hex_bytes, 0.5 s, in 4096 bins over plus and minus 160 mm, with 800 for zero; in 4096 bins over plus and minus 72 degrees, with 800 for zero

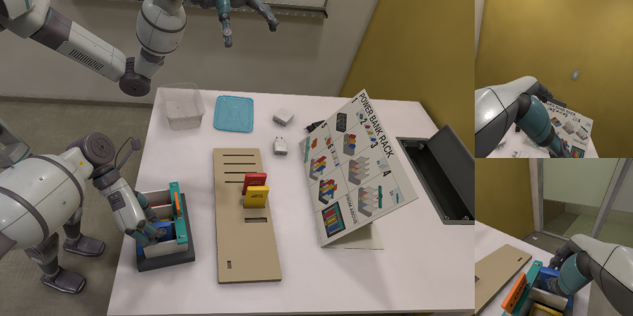R -144 738 403, 44 89 11, 26 -1 -97, 11, tips 21 43 153, 34 74 154, 9 74 154. L 73 382 811, 52 53 -67, -85 22 -48, 119, tips 21 14 152, 30 -130 154, 6 -130 154. Base. Camera 876, 7 74 67, 100 -10 0

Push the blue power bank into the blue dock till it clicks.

7F480081B800800800FFF81580080180080080080481180C800800800800800800000800800800800800800800800800800800800
